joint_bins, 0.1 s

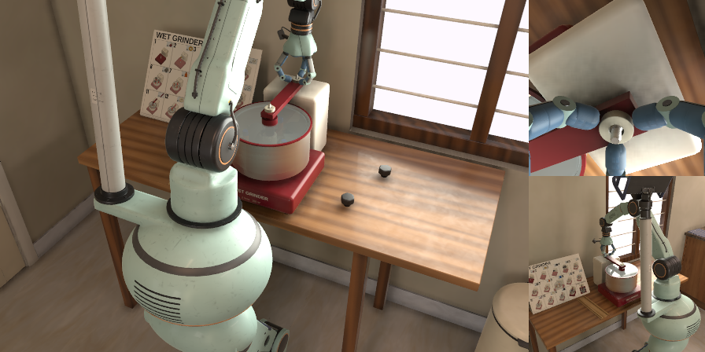R joints -1 28 88 2 61 59, 515 19 246, -7 3 -100, 52 -85 -6, 31, tips 0 -25 133, 21 11 131, -20 10 132. Torso joints 278. Base. Camera -790 -527 979, 71 36 -61, 44 -90 -2

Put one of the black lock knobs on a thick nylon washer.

128 128 128 128 128 128 60 128 128 128 128 128 128 128 128 128 128 128 128 128
